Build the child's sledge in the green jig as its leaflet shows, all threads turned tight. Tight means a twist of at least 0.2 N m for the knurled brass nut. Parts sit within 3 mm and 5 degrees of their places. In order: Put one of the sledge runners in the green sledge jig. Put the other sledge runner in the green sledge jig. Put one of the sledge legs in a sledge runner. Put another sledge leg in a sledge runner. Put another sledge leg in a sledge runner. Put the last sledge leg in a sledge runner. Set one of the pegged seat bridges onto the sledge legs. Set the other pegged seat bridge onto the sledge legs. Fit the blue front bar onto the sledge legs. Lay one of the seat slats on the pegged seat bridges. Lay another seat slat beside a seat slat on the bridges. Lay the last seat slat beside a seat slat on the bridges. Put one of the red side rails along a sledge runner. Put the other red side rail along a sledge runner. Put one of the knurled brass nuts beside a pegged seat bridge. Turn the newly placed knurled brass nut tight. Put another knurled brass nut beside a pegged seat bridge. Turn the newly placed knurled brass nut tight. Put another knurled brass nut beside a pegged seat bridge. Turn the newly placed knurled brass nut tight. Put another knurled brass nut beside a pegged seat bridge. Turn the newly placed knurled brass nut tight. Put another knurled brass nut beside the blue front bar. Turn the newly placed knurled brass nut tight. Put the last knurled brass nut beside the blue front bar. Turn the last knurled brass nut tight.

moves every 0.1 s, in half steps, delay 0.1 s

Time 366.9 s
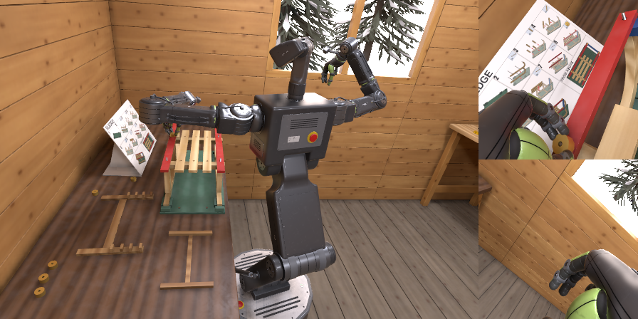C529 R624588640500600500480500598034t515522625i524571626m506572626r490540566l478539560e674598596 L429654586500600499582500443018t516469624i524438625m506435625r490460559l478460553e429595500

L500500496503590501500
L499500494502584499500
L498500496500580500500t499489496r500499499l500499499
L498500496500578500500
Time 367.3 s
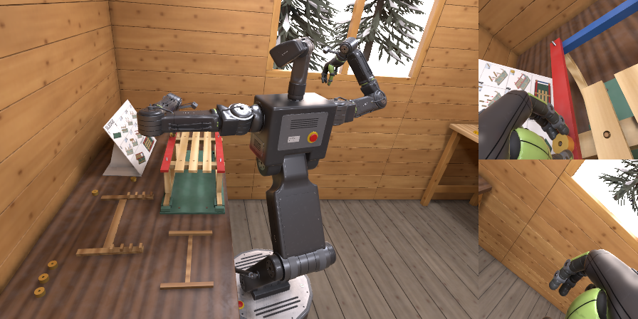C529 R624588640500600500480500598034t515522625i524571626m506572626r490540566l478539560e674598597 L429654585500600499529499404018t515469624i524438625m506434626r490459557l478459552e432600487

L498500496502576499500
L498498496501578497500r500498499
L498498496499580498500e492482536
L496498497500582500500
